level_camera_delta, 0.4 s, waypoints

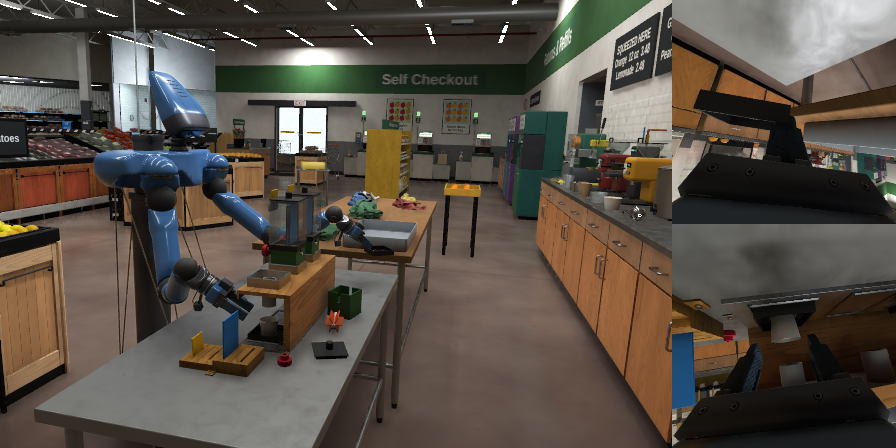R -263 547 1486, 84 55 -7, 9 0 100, 64. L 160 486 2189, 71 65 27, -35 0 94, 3. Base. Camera 634, 0 18 98, 100 -3 0

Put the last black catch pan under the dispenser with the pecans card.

R499499500500500500500 L482427466500513500497 B500500500
